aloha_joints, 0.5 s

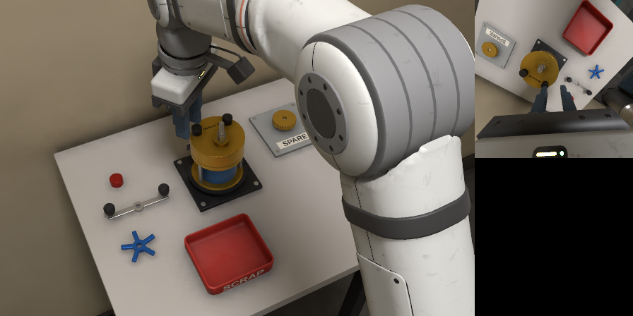R joints -1 30 88 0 63 142, 636 15 146, 0 0 -100, -63 78 0, 26. Torso joints 368. Camera 92 220 763, 56 -30 -77, -44 -90 3
[-0.026, 0.519, 1.532, 0.001, 1.093, 2.484, 0.23, 0.368]

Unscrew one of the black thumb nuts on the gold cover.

[0.003, 0.574, 1.512, -0.003, 1.062, 2.958, 0.23, 0.368]
